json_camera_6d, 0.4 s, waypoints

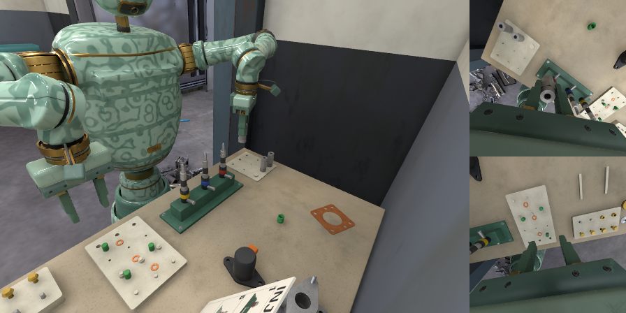R -285 101 448, -6 85 52, -63 38 -68, 45. L 27 -86 735, -5 85 53, -27 50 -82, 25. Base. Camera 543, 6 -85 -52
{"right": {"position": [-0.285, 0.101, 0.448], "rotation": [0.778, 0.367, -0.510, -0.626, 0.377, -0.683], "gripper": 0.045}, "left": {"position": [0.027, -0.086, 0.735], "rotation": [0.962, 0.185, -0.203, -0.269, 0.498, -0.824], "gripper": 0.025}, "base": [0.000, 0.000, 0.000]}

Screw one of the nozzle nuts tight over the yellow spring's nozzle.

{"right": {"position": [-0.285, 0.101, 0.448], "rotation": [0.778, 0.368, -0.510, -0.626, 0.378, -0.682], "gripper": 0.045}, "left": {"position": [-0.079, -0.067, 0.633], "rotation": [0.998, 0.025, 0.055, 0.034, 0.530, -0.847], "gripper": 0.000}, "base": [0.000, 0.000, 0.000]}
